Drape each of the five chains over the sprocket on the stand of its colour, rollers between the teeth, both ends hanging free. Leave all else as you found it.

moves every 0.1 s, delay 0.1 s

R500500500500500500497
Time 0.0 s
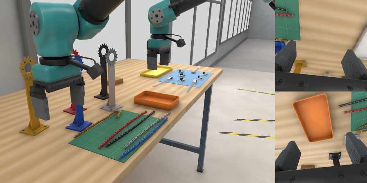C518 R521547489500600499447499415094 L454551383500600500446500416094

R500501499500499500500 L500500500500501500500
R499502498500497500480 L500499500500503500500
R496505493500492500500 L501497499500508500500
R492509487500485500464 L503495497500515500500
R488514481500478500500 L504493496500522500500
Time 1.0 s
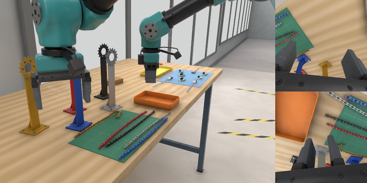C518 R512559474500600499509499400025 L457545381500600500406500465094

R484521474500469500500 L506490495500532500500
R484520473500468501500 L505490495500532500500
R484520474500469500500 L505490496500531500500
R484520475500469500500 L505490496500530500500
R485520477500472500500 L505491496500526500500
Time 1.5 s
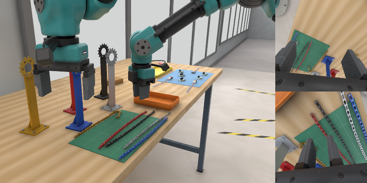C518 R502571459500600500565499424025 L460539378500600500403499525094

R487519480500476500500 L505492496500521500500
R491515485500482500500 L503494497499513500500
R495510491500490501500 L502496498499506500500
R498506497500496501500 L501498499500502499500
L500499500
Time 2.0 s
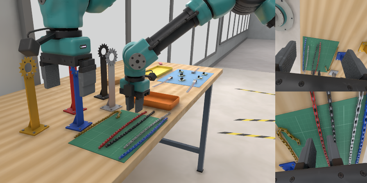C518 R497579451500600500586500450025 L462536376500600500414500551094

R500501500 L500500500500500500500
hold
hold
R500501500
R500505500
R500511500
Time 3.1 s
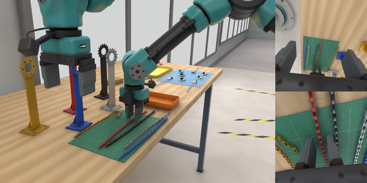C518 R497587451500600500586500449025 L462536376500600500414500551094

R500504500
hold
R500502500500500500475
hold
hold
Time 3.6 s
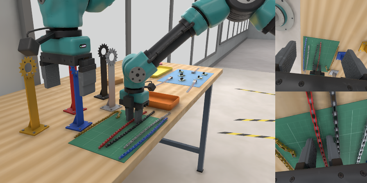C518 R497589451500600500586500449018 L462536376500600500414500551094

hold
hold
hold
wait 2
R500493500
R500482500
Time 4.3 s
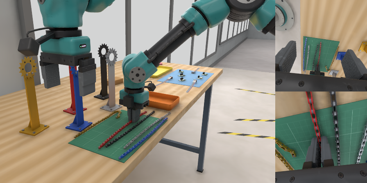C518 R497589451500600500586500449005 L462536376500600500414500551094

R500467500501500501500
R499457500502499501500
R499451500504499502500
R499450501506499503500
R499449500508498505500
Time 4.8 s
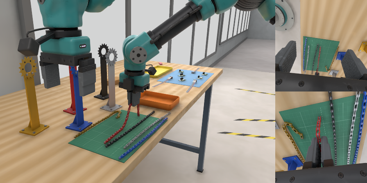C518 R497570451498600503587504450005 L462536376500600500414500551094

R499450500509497506500
R499455500510497506500
R499460500511498507500
R499468500511498507500
R500475500510497507500
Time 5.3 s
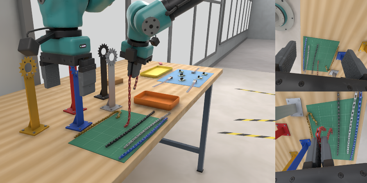C518 R496545451486597521587522456005 L462536376500600500414500551094

R500480499510497506500
R499483499510497506500
R498484500510497507500
R497483501510497507500
R495483501510498507500
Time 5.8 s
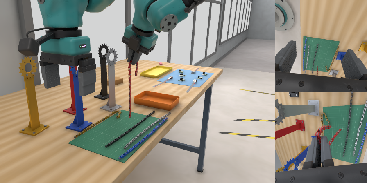C518 R496533451473588538585540467005 L462536376500600500414500551094

R492481502510498507500
R487480503510497506500
R482480504511497507500
R476481506511497507500
R472482508510497507500
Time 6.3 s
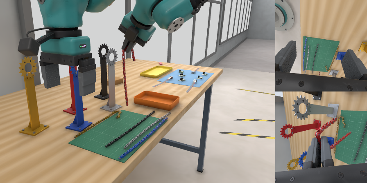C518 R490522453461575553581556481005 L462536376500600500414500551094

R466483510510497507500
R461485511511498507500
R457487512511498507500
R455488513511497507500
R455492513511497507500
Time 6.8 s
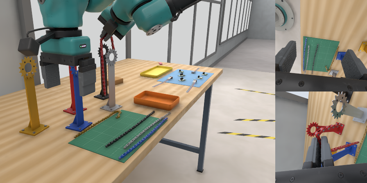C518 R471513459450558565574567496005 L462536376500600500414500551094

R454495513511497507500
R457497512510497507500
R460499511510497507500
R465500510509497506500
R468500509508498505500
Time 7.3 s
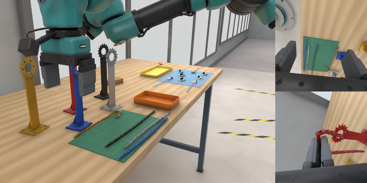C518 R447510465441538571565575514005 L462536376500600500414500551094

R475499507505499504500
R480500506503499503500
R486500505
R490500503
R494500501
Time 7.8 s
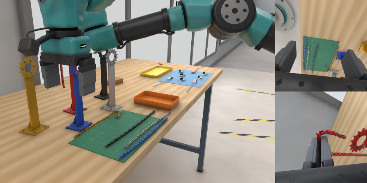C518 R434510469437528573560577522005 L462536376500600500414500551094

R497500501
hold
hold
hold
R499500500500497500500
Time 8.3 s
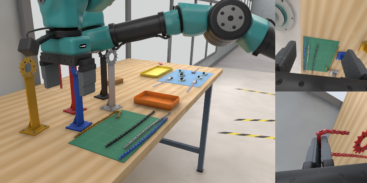C518 R432510470437528573560577522005 L462536376500600500414500551094

R500500501500495500500
R501499501
R502500500
R503500499
R504499501
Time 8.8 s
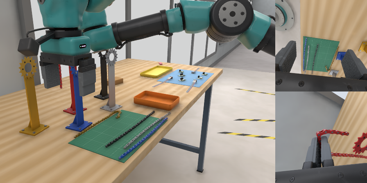C518 R433510470434528570559577524005 L462536376500600500414500551094

R504499500
R504500500
R504499500
R504499501
R503499500
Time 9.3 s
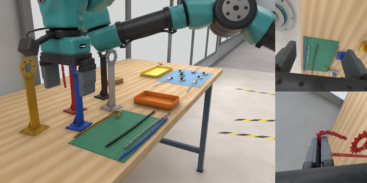C518 R435510470434528570559577524005 L462536376500600500414500551094

R502500500
R502499500
R502499501
R503500503
R504501506
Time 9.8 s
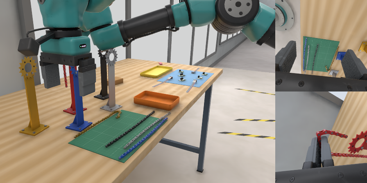C518 R436509470434528570559577524005 L462536376500600500414500551094

R505500508
R506501509
R507502511
R508503512
R510505514498501499500
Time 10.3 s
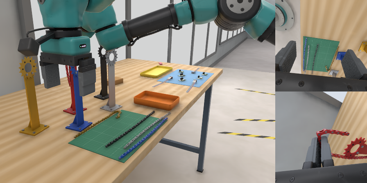C518 R439510475434528570559577524005 L462536376500600500414500551094

R511508516495503497500
R511512517493504496500
R512516517492505496500
R511521515491506496500
R508523511490506495500
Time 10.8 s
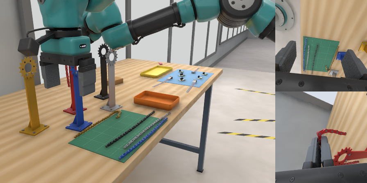C518 R445516483439538570564576514005 L462536376500600500414500551094

R504522507490506495500
R502519503490506495500
R501515500492505495500
R500509499494503497500
R499505499496502498500
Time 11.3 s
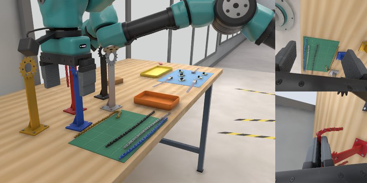C518 R448527487451555567570571493005 L462536376500600500414500551094

R500501500
hold
hold
hold
hold
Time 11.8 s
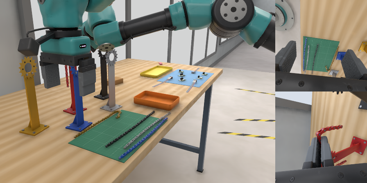C518 R447528486453559566571569490005 L462536376500600500414500551094

hold
hold
R500500500500500500520
hold
hold
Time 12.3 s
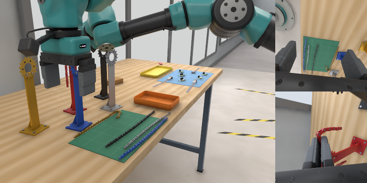C518 R447528486453559566571569490007 L462536376500600500414500551094

hold
hold
hold
R501500500499499501500
R502500501494498502500
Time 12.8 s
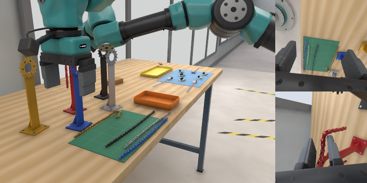C518 R447528486453559566571569490025 L462536376500600500414500551094

R505500502488496503500
R506499502484495505500
R508499502482494506500
R508498500483494504500
R510493499487496501500
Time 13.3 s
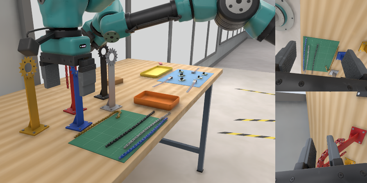C518 R450528487443567547567571479025 L462536376500600500414500551094

R514486494491499498500
R521479488495500495500
R527474483495501492500
R531475481494501491500
R533482480494501490500
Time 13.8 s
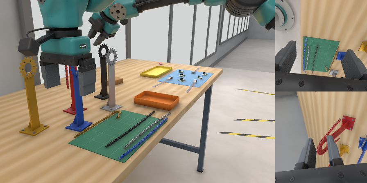C518 R460520482446577534571563470025 L462536376500600500414500551094

R534489480494501490500
R533497480494501490500
R534503481494501490500
R534513480494501490500
R533523480494501490500
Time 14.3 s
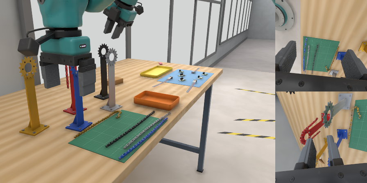C518 R478515471461589525580546462025 L462536376500600500414500551094

R534536479493502489500
R534545480493501490500
R534552481494501490500
R533554481494501490500
R529554483493501490500
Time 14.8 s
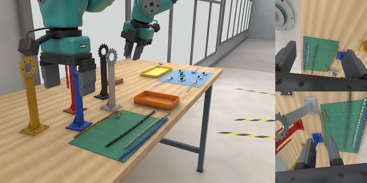C518 R497536460478597514586526456025 L462536376500600500414500551094

R524554486493501490500
R515554491494501491500
R509553496495501492500
R505548499496501493500
R502541499497500495500
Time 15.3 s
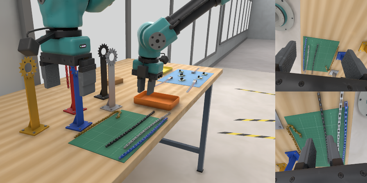C518 R508565453495600503588506452025 L462536376500600500414500551094

R500527500498500498500
R500515500
R500506500
hold
hold
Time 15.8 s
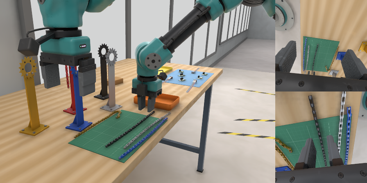C518 R508579453500600500588500452025 L462536376500600500414500551094

R500501500
R499506501
R499511501
R498515501
R499518501
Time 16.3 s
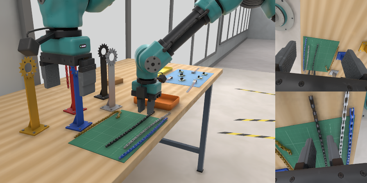C518 R508582453499600500588500452025 L462536376500600500414500551094

R500517501
R500512500
R500508499
R500505500
R500503500
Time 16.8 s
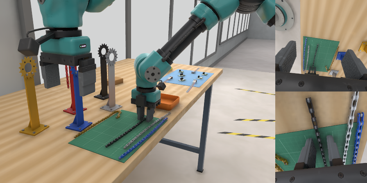C518 R507589453500600500588500452026 L462536376500600500414500551094

hold
R500502500500500500474
hold
hold
hold
hold
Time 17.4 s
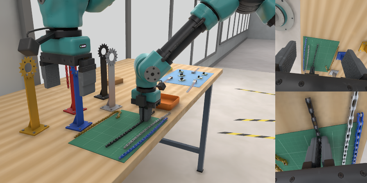C518 R507589453500600500588500452006 L462536376500600500414500551094

hold
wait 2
R499493500
R499481501
R500465501501500500500 L500500500
R500454500502500500500
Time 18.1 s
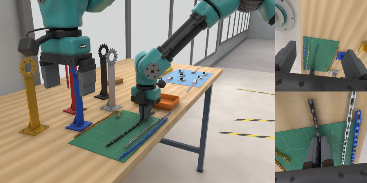C518 R507585453500600500588500452005 L462536376500600500414500551094

R499447500503499500500
R499446500505498501500
R499446500507498502500
R499446500509498502500
R499453501510498502500
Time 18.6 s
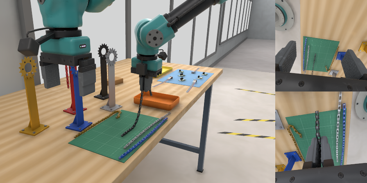C518 R507557453498600508589506454005 L462536376500600500414500551094

R499458500510497502500
R499465500510497502500
R499473500510497502500
R499480500510497502500
R499481499511497502500
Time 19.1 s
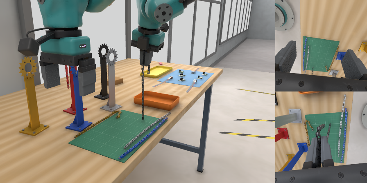C518 R507536454493596526591517461005 L462536376500600500414500551094

R499482500511497502500
R499482502510497503500
R498480504510497503500
R497480507510497502500
R495480512511497502500
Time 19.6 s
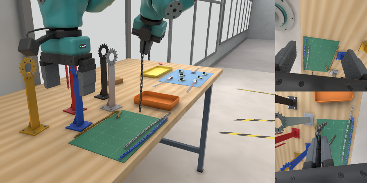C518 R506525454487589544591528471005 L462536376500600500414500551094

R493479516511497503500
R491479521511498503500
R490480525510498502500
R488482530510497502500
R486483534511497503500
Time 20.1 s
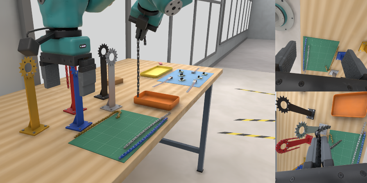C518 R502514465481578560591536481005 L462536376500600500414500551094

R485486537511497503500
R483487538511497502500
R481491539511497502500
R480494536510497503500
R477496533510497503500
